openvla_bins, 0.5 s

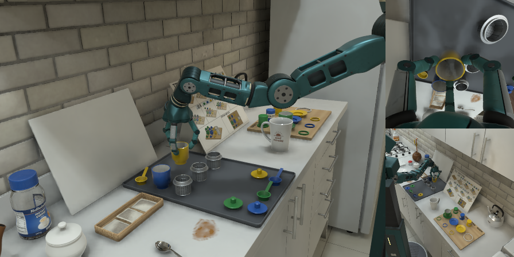R -44 60 1137, 4 94 34, 71 21 -67, 53, tips 0 -33 152, 31 18 152, -31 18 152. Base. Camera 539, -5 -94 -34

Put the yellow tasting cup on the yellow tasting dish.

183 70 165 130 155 138 66 128 128 128 128 128 128 128 128 128 128 128 128
